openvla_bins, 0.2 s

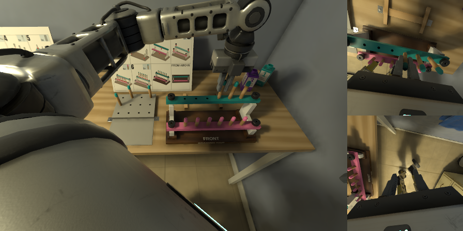R 334 131 225, 0 61 79, 42 72 -55, 42. L 168 -97 450, 0 61 79, 100 -1 1, 12. Base. Head 37 53. Camera 490, 0 -61 -79

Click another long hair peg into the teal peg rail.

128 128 128 128 128 128 97 128 130 131 128 128 128 0 128 128 128 128 128
